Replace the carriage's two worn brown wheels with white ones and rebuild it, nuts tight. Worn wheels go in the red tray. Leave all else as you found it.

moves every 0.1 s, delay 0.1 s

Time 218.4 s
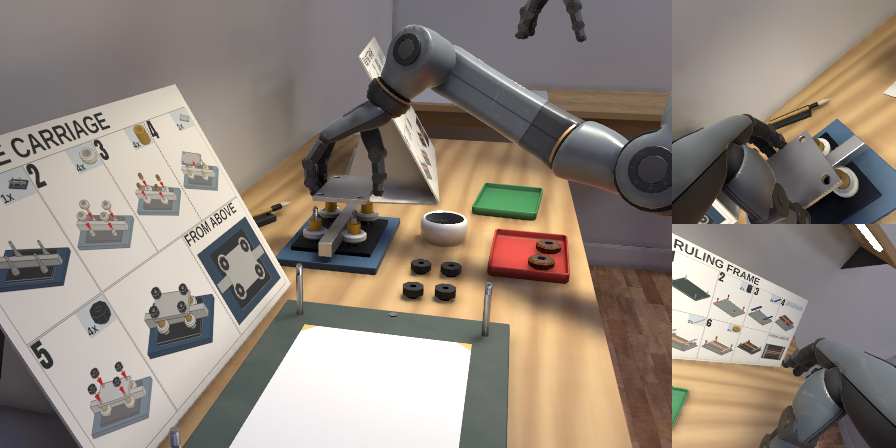C519 R608522591500600500427500568096t517487622i529606623m506607625r482607621e705512596 L508569504501600500597499476072t516497624i528409625m506408624r483408621e598549445

hold
hold
L500499500500500501500
L500499500
hold
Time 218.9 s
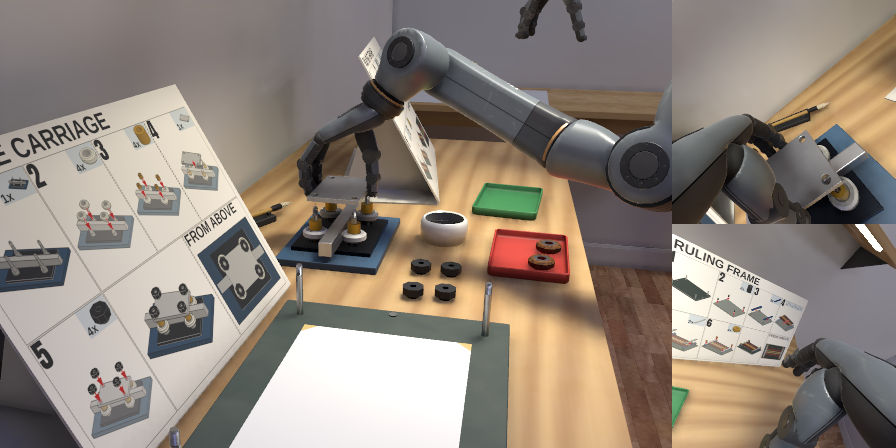C519 R608522591500600500427500568096t517487622i529606623m506607625r482607621e705512596 L507570505500600500597500476072t516497624i528409625m506408624r483408621e598549445

L501500499
L501502499
L500504499
L500505499
L501505499
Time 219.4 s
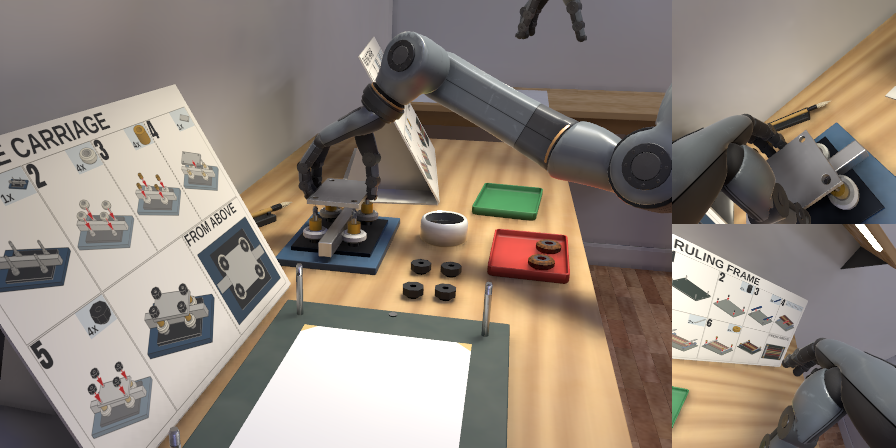C519 R608522591500600500427500568096t517487622i529606623m506607625r482607621e705512596 L507571505500600500597500476072t516497624i528409625m506408624r483408621e598549445

L501505499
L500504500
L500504500
L501505500
L501504500
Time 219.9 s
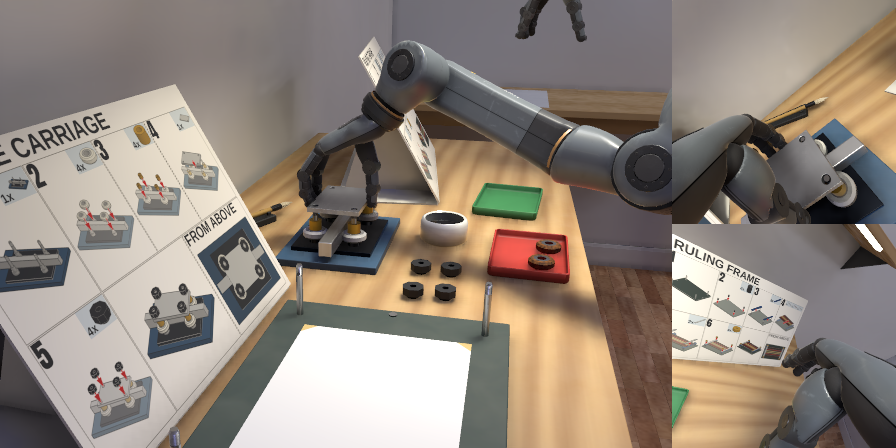C519 R608522591500600500427500568096t517487622i529606623m506607625r482607621e705512596 L507575505500600500597500476071t516497624i528409625m506408624r483408621e599549444

hold
hold
hold
L500500500500499500500
hold
L499501500
